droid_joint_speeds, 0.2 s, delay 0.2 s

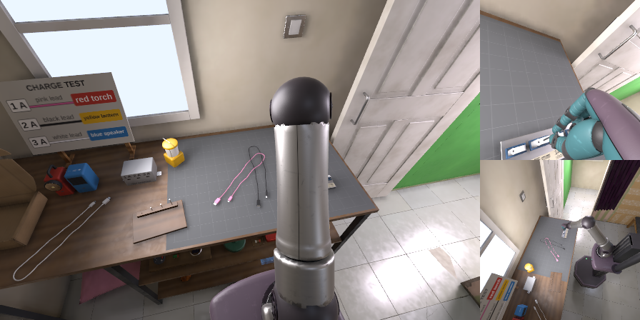R joints 11 42 -25 108 -46 -7 67, 510 -290 116, 3 -2 -100, 71 -70 4, 0, tips 15 37 124, 16 53 126, 7 44 71, -10 40 64, -21 40 57. Torso joints 703. Base. Camera 19 132 808, 65 -18 -74, -26 -97 0

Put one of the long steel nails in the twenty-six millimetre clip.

[0.00, 0.00, 0.00, 0.00, 0.00, 0.00, 0.00, 1.00, 0.000, 0.000, 0.000, 0.000, 0.000, 0.000, 0.000, 0.000, 0.000, 0.000, 0.000, 0.000, 0.000, 0.000, 0.000, 0.000, 0.000, 0.000, 0.00]
